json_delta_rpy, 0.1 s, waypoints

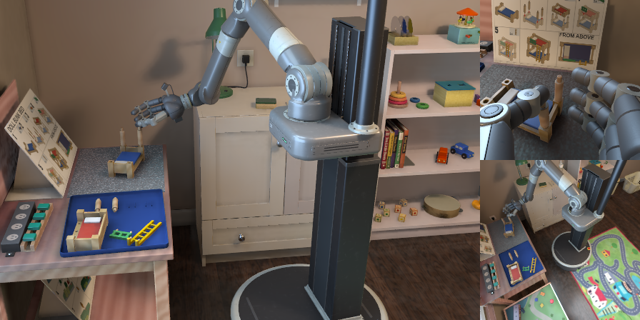R 540 -485 158, 94 -4 -34, -4 -100 0, 28, tips 0 -27 176, 30 24 178, 0 24 178, -30 24 178. Base. Camera 736 1561 933, -25 -87 -42, -96 28 1

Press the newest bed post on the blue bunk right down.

{"arm": {"position": {"x": -0.8, "y": -0.7, "z": -13.5}, "rotation": {"roll": -0.2, "pitch": -0.1, "yaw": 0.1}, "thumb": {"thumb_x": 0.0, "thumb_y": -0.2, "thumb_z": 0.0}, "index": {"index_x": 0.0, "index_y": 0.1, "index_z": -0.1}, "middle": {"middle_x": 0.0, "middle_y": 0.1, "middle_z": -0.1}, "ring": {"ring_x": 0.0, "ring_y": 0.6, "ring_z": -0.1}}}
